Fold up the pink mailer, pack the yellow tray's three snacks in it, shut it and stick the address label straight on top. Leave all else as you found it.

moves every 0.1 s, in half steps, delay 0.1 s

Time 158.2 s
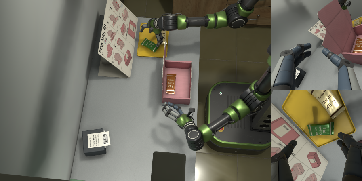C565 R498938536475597503577521440112t500435645i512564647m488564647e612886530 L517910417433503574553571546029t500524645i512477647m488478646e618890414

hold
hold
R500522498499498486500t500502500i500498500m500499500
R497548495498494474500t500504501i500497501m500497501
R494568493498492466500t500501500i500499500m500499500
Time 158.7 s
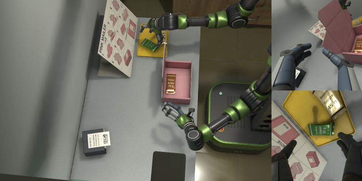C565 R498939536478598502579519441110t500436645i512563647m488563647e609885530 L517910417433503574553571546029t500524645i512477647m488478646e618890414

R494574493498492466500
R497566495498496474500t500499500
R500558498498498482500
R502552500497500488500
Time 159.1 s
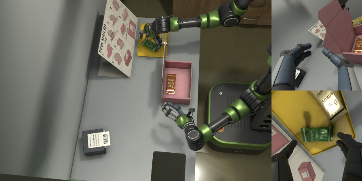C565 R497951535496600501583504444109t500436646i512562647m488562647e598881529 L517910417433503574553571546029t500524645i512477647m488478646e618890414

R502546501498500492500
R502532501
hold
Ri500498500
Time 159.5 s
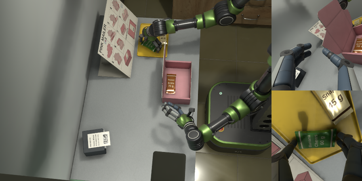C565 R497957535500600500583500444110t500436646i512564646m488564646e595878529 L517910417433503574553571546029t500524645i512477647m488478646e618890414

Rm500498500
Rt500501500
R504512501i500498501
Rt500508500i500490501m500490501
Rt500512500i500486501m500486501
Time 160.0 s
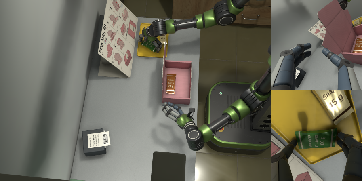C565 R497957535500600500583500444110t500436645i512564646m488564646e594878529 L517910417433503574553571546029t500524645i512477647m488478646e618890414

R504512501t500513500m500486501
Rt500513501i500486501m500486501
Rt500505501i500495501m500496501
Rt500510502i500491502m500491502
